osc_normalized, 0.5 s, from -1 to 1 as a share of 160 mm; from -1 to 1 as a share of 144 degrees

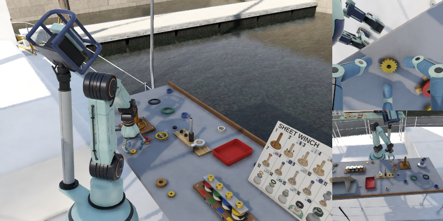R 213 103 34, 0 1 -100, 99 13 0, 59, tips 0 -38 146, 33 19 146, -32 19 146. Base. Camera -633 -838 941, 67 56 -49, 61 -79 -5

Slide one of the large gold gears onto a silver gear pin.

[0.018, 0.010, -0.069, 0.000, 0.000, 0.000, 0.30, 0.000, 0.032, 0.000, -0.025, -0.013, 0.000, 0.025, -0.016, 0.001, 0.000, 0.000, 0.000]
